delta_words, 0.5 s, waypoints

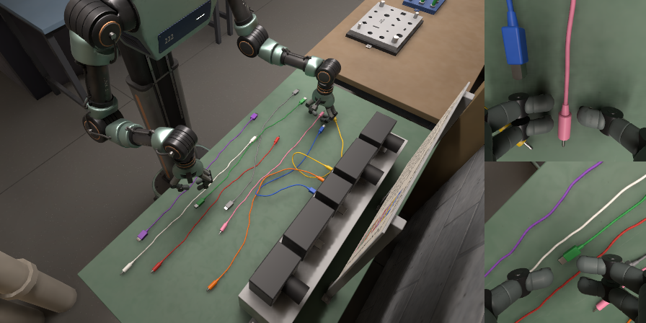R -173 867 503, 0 100 0, 97 0 24, 21, tips 0 -20 130, 12 18 130, -12 19 131. L 304 953 883, 5 100 -1, -78 4 62, 21, tips 0 20 129, 12 -18 130, -12 -18 130. Base. Camera 954, -1 82 57, 100 2 0

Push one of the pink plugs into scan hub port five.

R right 0t500500500i500500500m500500500 L right 5 down 4 away 6 tipaway 0 close 1t500500500i500500500m500500500 B500500500
